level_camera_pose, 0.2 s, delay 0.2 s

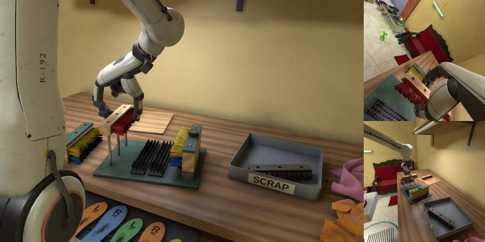R -164 308 795, 5 97 25, -99 1 16, 61, tips 22 25 177, 34 107 178, 9 107 178, -14 60 80, -31 59 72. Base. Camera 461, 1 38 93, 100 -4 0
R459577449505597525401501516061t500500500i500500500m500500500r500500500l500500500 B500500500

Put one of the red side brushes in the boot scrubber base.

R459578449505597525401501516046t501520497i499491499m500490498l501500500
